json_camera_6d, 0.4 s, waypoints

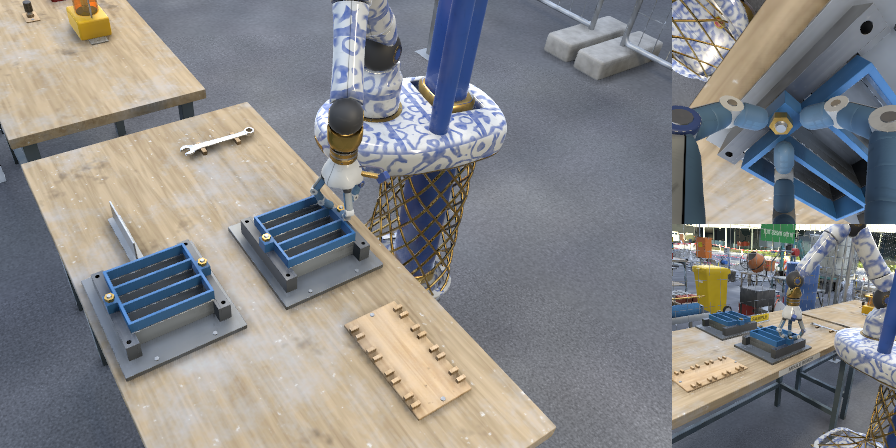R 10 -33 1436, -4 73 68, -69 47 -54, 30, tips 0 -23 133, 20 11 133, -20 12 133. Base. Camera 1031, 5 -73 -68
{"arm": {"position": [0.010, -0.033, 1.436], "rotation": [0.721, 0.496, -0.484, -0.692, 0.473, -0.545], "gripper": 0.030, "thumb": [0.000, -0.023, 0.133], "index": [0.020, 0.011, 0.133], "middle": [-0.020, 0.012, 0.133]}, "base": [0.000, 0.000, 0.000]}

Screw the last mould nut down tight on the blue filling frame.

{"arm": {"position": [0.014, -0.076, 1.398], "rotation": [0.774, 0.440, -0.455, -0.630, 0.468, -0.620], "gripper": 0.064, "thumb": [0.000, -0.040, 0.143], "index": [0.035, 0.021, 0.143], "middle": [-0.036, 0.020, 0.143]}, "base": [0.000, 0.000, 0.000]}
